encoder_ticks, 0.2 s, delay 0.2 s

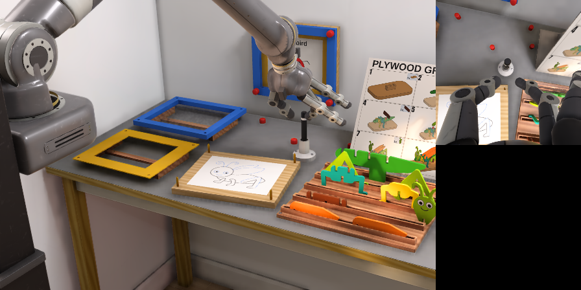R joints 0 60 -28 83 66 36 -3, 786 -180 157, 46 5 -89, 18 -98 4, 29, tips 0 -27 176, 30 124 157, 0 25 178, -30 124 157. Torso joints 872. Base. Camera -669 -1002 826, 73 55 -41, 58 -81 -6
2043,2736,1734,2996,2795,2460,2013,29,0,-27,176,30,124,157,0,25,178,-30,124,157,872,0,0,2048

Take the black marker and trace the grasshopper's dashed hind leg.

2036,2749,1726,2972,2771,2473,2033,29,0,-28,176,30,125,157,0,25,177,-30,125,157,872,0,0,2048
